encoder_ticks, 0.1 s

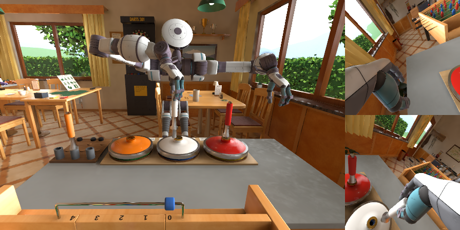R joints 139 40 -103 113 -106 60 -125, 722 -19 348, 0 0 -100, 90 43 0, 22, tips 21 35 153, 30 78 155, 6 79 155. L joints 112 93 -78 116 66 -68 47, 623 571 302, -1 1 -100, -94 -34 1, 50, tips 22 -23 153, 30 -93 154, 6 -93 154. Torso joints 405. Base. Camera 1563 -42 505, -96 1 -29, 1 100 1
3634,2502,872,3335,841,2726,625,22,21,35,153,30,78,155,6,79,155,3322,3105,1165,3369,2798,1273,2588,50,22,-23,153,30,-93,154,6,-93,154,405,0,0,2048

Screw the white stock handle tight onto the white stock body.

3635,2502,873,3335,842,2726,625,8,24,60,145,29,61,149,6,71,152,3322,3106,1165,3369,2798,1273,2588,50,22,-23,153,30,-94,154,6,-94,154,405,0,0,2048
